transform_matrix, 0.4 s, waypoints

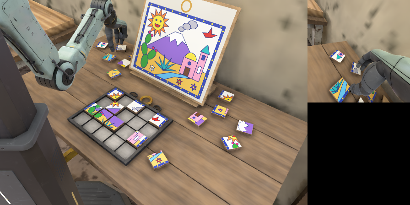R 617 -178 59, -1 0 -100, 96 -29 -1, 60, tips 20 16 148, 31 95 150, 8 96 150, -13 48 80. Base. Camera -468 -369 674, 73 0 -68, 0 -100 0
matrix: 0.289 0.957 -0.015 0.617 0.957 -0.289 -0.004 -0.178 -0.008 -0.013 -1.000 0.059; gripper: 0.060; thumb: 0.020 0.016 0.148; index: 0.031 0.095 0.150; middle: 0.008 0.096 0.150; ring: -0.013 0.048 0.080
base: 0.000 0.000 0.000

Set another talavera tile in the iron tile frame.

matrix: 0.049 0.999 -0.001 0.660 0.999 -0.049 0.000 -0.193 0.000 -0.001 -1.000 0.051; index: 0.031 0.096 0.150; ring: -0.014 0.049 0.079
